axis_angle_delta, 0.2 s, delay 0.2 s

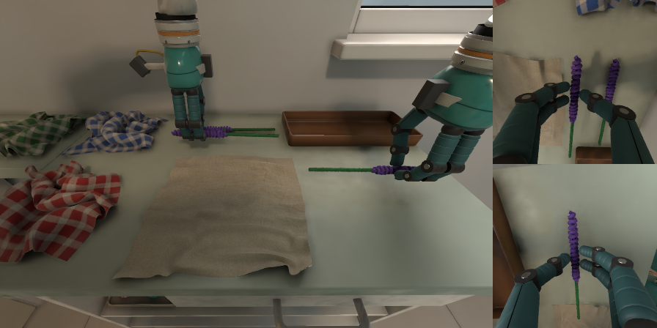R 414 -258 847, 1 0 -100, -100 1 -1, 13, tips 0 -15 145, 12 14 146, -12 15 146. L 515 97 853, 0 1 -100, 100 -1 0, 14, tips 0 15 145, 12 -15 146, -12 -16 146. Base. Head 0 42. Camera 192 0 1050, 74 0 -67, 0 -100 0

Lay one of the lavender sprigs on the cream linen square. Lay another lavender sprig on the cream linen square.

right position: -3.4 8.1 0.2; gripper: 0.0; thumb: 0.0 0.2 -0.1; index: 0.0 -0.2 -0.1; middle: 0.0 -0.2 -0.1
left position: -5.1 0.3 0.9; rotation: -0.17 0.98 0.09 0.4; gripper: 1.0; thumb: 0.0 -0.1 0.0; index: 0.0 0.1 -0.1; middle: 0.0 0.2 -0.1
base: 0.0 0.0 0.0
